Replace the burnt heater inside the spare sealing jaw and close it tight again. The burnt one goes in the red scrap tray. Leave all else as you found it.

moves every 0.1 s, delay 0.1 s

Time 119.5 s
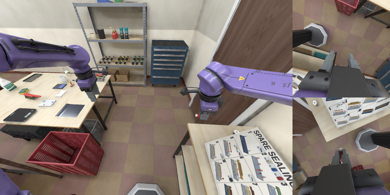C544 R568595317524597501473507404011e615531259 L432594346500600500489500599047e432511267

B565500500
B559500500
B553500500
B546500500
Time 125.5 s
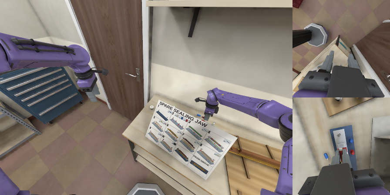C544 R612656354514599491448500414011e614565284 L432593346500600500489500599047e432511267

hold
hold
hold
R500506499
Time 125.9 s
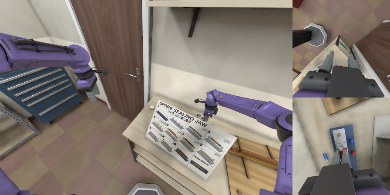C544 R612656355514599492448500414011e614565284 L432593346500600500489500599047e432512267

R499512498
R499516498
R499514499
R501509499
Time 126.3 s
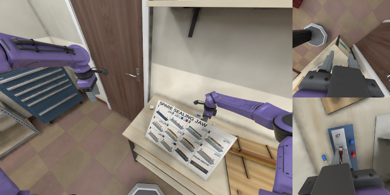C544 R612661354514599491448500414011e614568285 L432593346500600500489500599047e432512267

R502504498
R503502498499500498500
R501501499498500496500
R500502500497500495500
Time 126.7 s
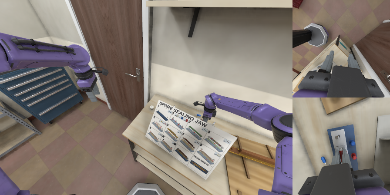C544 R613662354516598491448500414011e613568286 L432593346500600500489500599047e432512267

R499502500497500495500
R500501500497500496500
R500500500
hold
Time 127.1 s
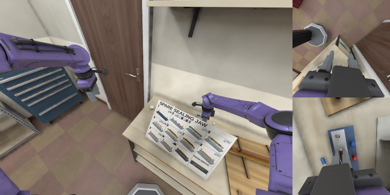C544 R613663354521597487448500414011e610568288 L432594346500600500489500599047e432511267

hold
hold
hold
R500500500500500501515
R500500500500500500514
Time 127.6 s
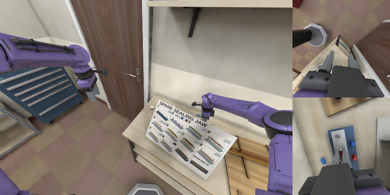C544 R613663354521597487448500414023e610568288 L432594346500600500489500599047e432512267

hold
hold
R500493500
R499481500
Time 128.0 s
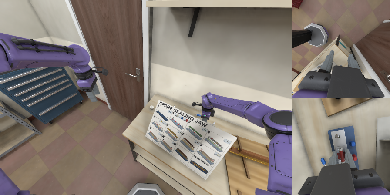C544 R613662354521597487448500414025e610568288 L432594346500600500489500599047e432512267

R503467497501500501504
R510456491501499503500
R524459480502498505513
R540474468504496508500
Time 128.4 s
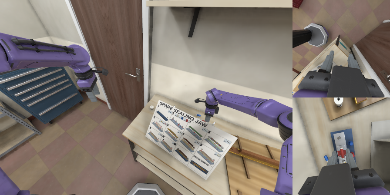C544 R616649351518598489449500414042e616561281 L433594346500600500489500599047e432512267

R551490458505495510512
R556499453505494512500
R552503452505494511506
R547507451504494509500
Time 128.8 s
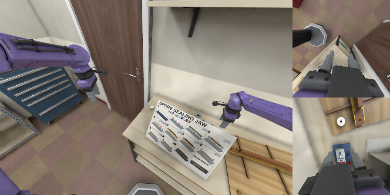C544 R637647334504600498456500410060e631563259 L432593346500600500489500599047e431512267

R538512450503495506500
R531517449501496503500
R525521449500496501500
R522524449500496501500
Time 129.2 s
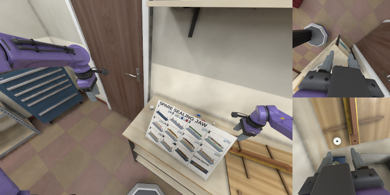C544 R648651318500600501461500408060e638578237 L432594346500600500489500599047e432512267

R519523453499497500505
R516520460
R511513472499499499497
R506507485
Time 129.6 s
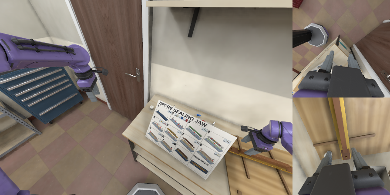C544 R653659304499600501464500407062e635593222 L432593346500600500489500599047e432512267

R503502494
hold
hold
hold
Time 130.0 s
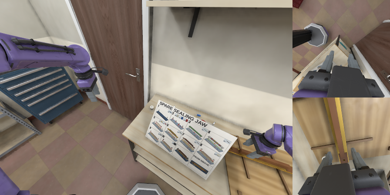C544 R654659302500600500464500407062e635594221 L432593346500600500489500599047e432512267

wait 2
R509502496
R519505492
R531509487
R537510485
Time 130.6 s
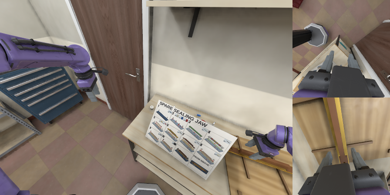C544 R662661299499600500464500407062e635594221 L432594346500600500489500599047e432512267

R540512484
R536513485
R526516489
R515517494
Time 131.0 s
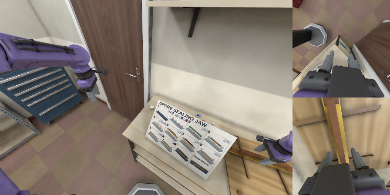C544 R673666295499600500464500407062e635594222 L432593346500600500489500599047e432512267

R506518498
R502518499
R500512500
R500506500
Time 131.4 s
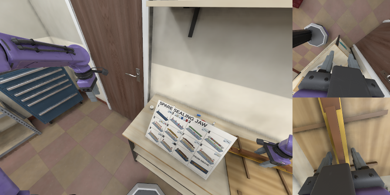C544 R675672294500600500464500407062e635594224 L432593346500600500489500599047e432512267

hold
hold
hold
R500500500500500500468
hold
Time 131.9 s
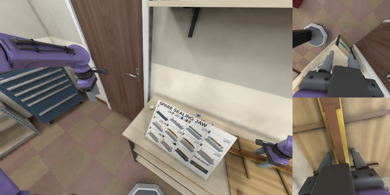C544 R675672294500600500464500407047e635595224 L432593346500600500489500599047e432512267

hold
hold
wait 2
R500487500
R500474500
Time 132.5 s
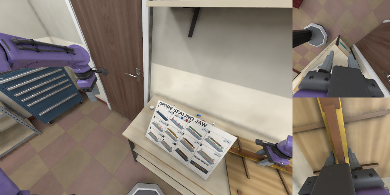C544 R674672294500600500464500407041e635594223 L432593346500600500489500599047e432512267

R500458501
R498447501
R493444507500501500500
R485448516
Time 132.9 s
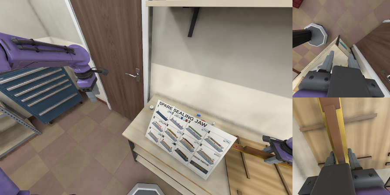C544 R674656295500600501464500407041e635592220 L432593346500600500489500599047e431512267

R473462533499503500500
R462475547499503500500
R454484556500504500500
R451488558501504500500
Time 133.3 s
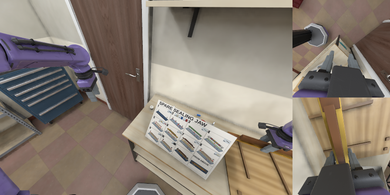C544 R660646311499600499459499409041e637584229 L432593346500600500489500599047e431511267

R448489556501504499500
R446491553501503499500
R443493551501503500500
R441495549
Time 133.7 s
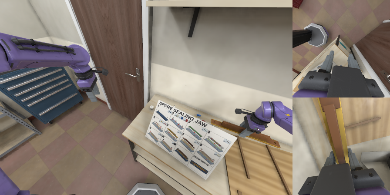C544 R643644328500600499455499411041e636569247 L432593346500600500489500599047e432511267

R440496548501502500500
R439497546501502500500
R438497546501503500500
R438497546
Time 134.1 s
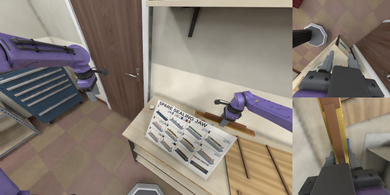C544 R622644344500600499452499412041e628563265 L432594346500600500489500599047e432511267

R437497546501502500500
R438497545501502500500
R443501541
R451505535501502500500
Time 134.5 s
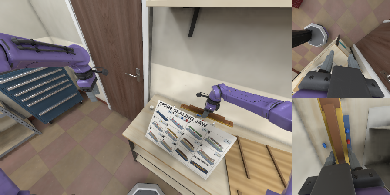C544 R600645360500600499449499414041e615562282 L432594346500600500489500599047e432511267

R469514522
R485518511
R497514503
hold
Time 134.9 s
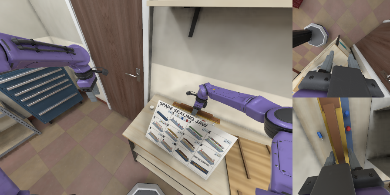C544 R592651366500600499448500415041e608566289 L432594346500600500489500599047e432511266

hold
R499497499
hold
hold
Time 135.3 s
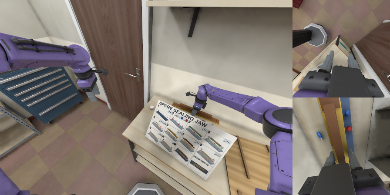C544 R592651366500600500448500414041e608566289 L432594346500600500489500599047e432511267

R500500500
R500502500
R499504499
R499504499
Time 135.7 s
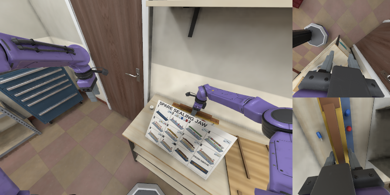C544 R592653366500600500448500414041e608567289 L432594346500600500489500599047e431511267

R499504499
R500504499
R500504499
R500504499
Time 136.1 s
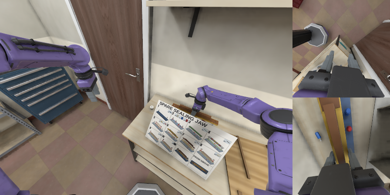C544 R592655366500600500448500414041e608568290 L432594346500600500489500599047e432511267

R500503500
R500503500
R499503500
R499504499
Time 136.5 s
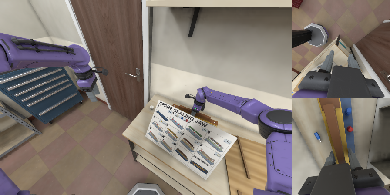C544 R592658366500600500448500414041e607570290 L432594346500600500489500599047e432511267

R499504499
R500504499
R500504499
R499504500
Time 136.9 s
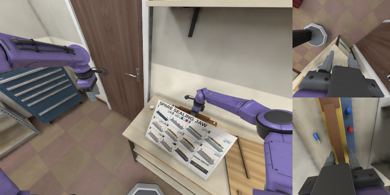C544 R592660366500600500448500414041e607571290 L432594346500600500489500599047e432511267

R499504499
R499504499
R500502499
hold
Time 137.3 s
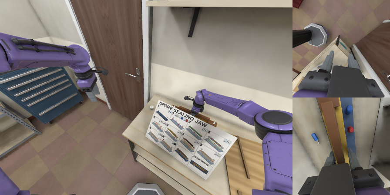C544 R592662366500600500448500414041e607572291 L432594346500600500489500599047e432511267

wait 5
R499497499
hold
hold
hold
R500500499500500500520
hold
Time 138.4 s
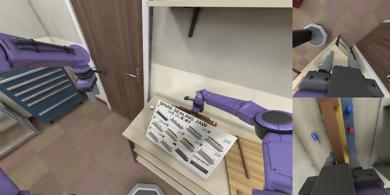C544 R592662366500600500448500414041e607572291 L432594346500600500489500599047e432512267

hold
hold
R500499500 L500502501
R500494500 L498511505
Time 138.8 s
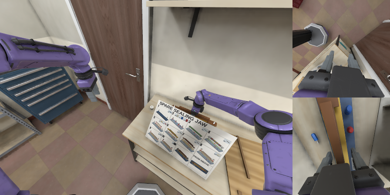C544 R592662366500600500448500414061e607572291 L432594347500600500489500599047e432512267

R500488500 L495523510
R500482500 L490540517
R500479500 L487554524
R500475500 L485563528
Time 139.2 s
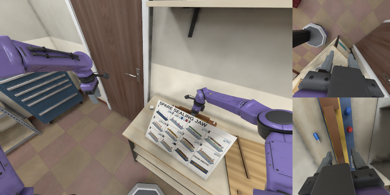C544 R592655366500600500448500414061e608569290 L429609353500600499489501599047e431517276

R500472500 L485566529
R500473500 L485566529e491540541
R500475500 L486563527e491543537
R500479499 L488552522
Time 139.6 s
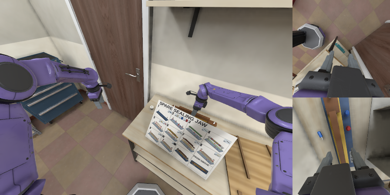C544 R592647366500600500448500414061e609564288 L424630362500600499489501599047e428531291

R500483499 L491538516
R500489500 L495521510
hold
hold
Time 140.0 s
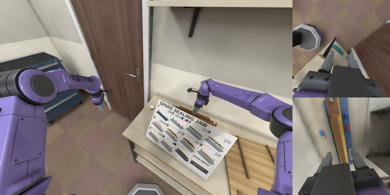C544 R592642366500600500448500414061e609562288 L422640366500600500489500599047e427539296

hold
hold
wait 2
L501499500
hold
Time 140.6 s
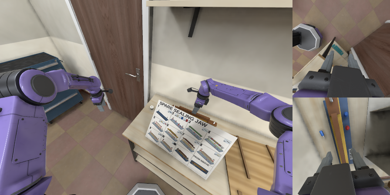C544 R592642366500600500448500414061e609562288 L422640366500600500489500599047e427539296

R500500500
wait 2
R500500500 B501500496
L500500500 B502500486
B505500471
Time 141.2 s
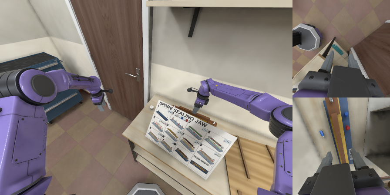C544 R592642366500600500448500414061e610562287 L422640366500600500489500599047e428539297

R503501500 L502500501 B508500456
L504500501 B510500443
R504502500 B511499433
L503500501 B513499426
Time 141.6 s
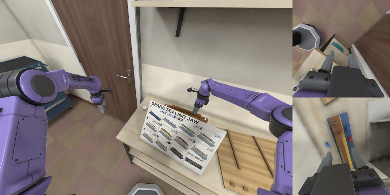C544 R592642366500600500448500414061e609562287 L422640366500600500489500599047e428539296

R501499498 B514499423
B513499424
B512499428
B511499436
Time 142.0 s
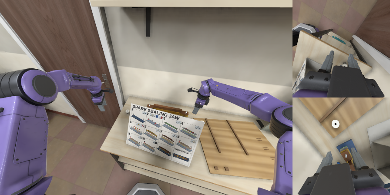C544 R593642366500600500448500414061e611562285 L423640367500600500489500599047e430539299

L499499499 B510499446
B508500459
R498499500 L498500499 B505500473
R497499500500500500500 L497500499
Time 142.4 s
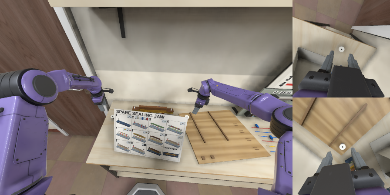C544 R592642366500600500448500414061e609562287 L422640367500600500489500599047e427539296

R497499500 L497500498
L497499498
hold
hold
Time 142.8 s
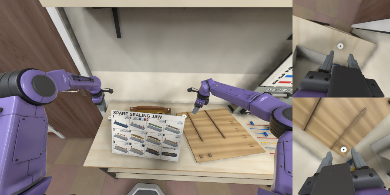C544 R592642366500600500448500414061e610562288 L422640367500600500489500599047e428539297

hold
hold
hold
hold
